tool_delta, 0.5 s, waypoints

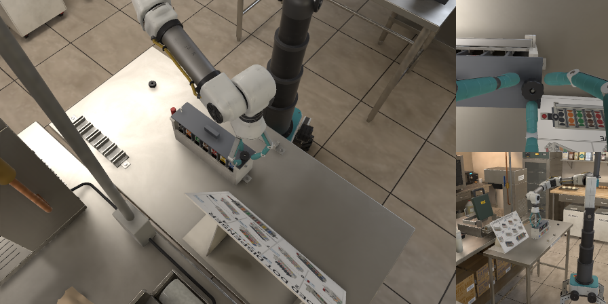R 56 865 465, 0 100 0, 36 0 -93, 35, tips 0 -24 199, 21 12 199, -21 12 200. Base. Camera 998, 1 88 48, 100 -1 0

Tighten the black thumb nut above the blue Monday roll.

R500500499500500496491t500504500i496497500m506497499 B500500500
